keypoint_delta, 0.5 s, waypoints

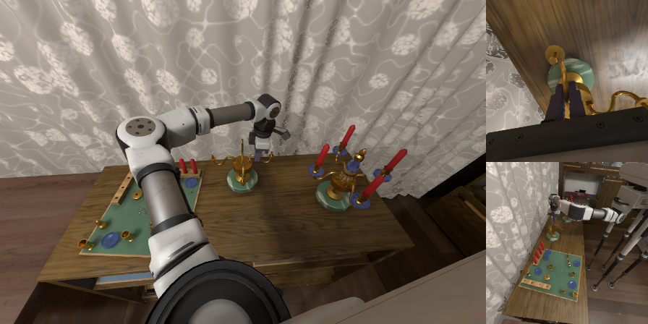R 58 510 507, -9 100 0, 2 0 -100, 8. Base. Camera 1445, 0 73 69, 100 0 0

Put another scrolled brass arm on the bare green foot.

R500509500500500517501500483 B500500500
